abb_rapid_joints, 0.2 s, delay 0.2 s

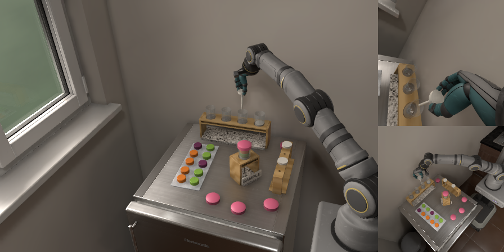R joints 39 53 -15 35 10 57 4, 522 -444 244, 0 0 -100, 63 -77 0, 29, tips 13 18 104, 18 59 105, 3 60 105. Torso joints 574. Base. Camera 179 749 906, 37 -75 -55, -92 -39 -8
MoveAbsJ [38.6,52.5,-15.4,34.6,9.7,57.0,4.0], vmax, fine, tool0;
g_MoveTo 29.1;
Set_thumb [12.9,18.1,104.4];
Set_index [18.4,59.4,105.0];
Set_middle [3.2,60.3,105.2];
Set_torso [574.1];
Set_base [0.0,0.0,0.0];

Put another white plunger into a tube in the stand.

MoveAbsJ [36.7,50.4,-14.9,49.2,8.9,44.0,0.2], vmax, fine, tool0;
g_MoveTo 14.4;
Set_thumb [13.9,34.4,100.3];
Set_index [17.7,49.1,102.3];
Set_middle [3.1,54.6,103.2];
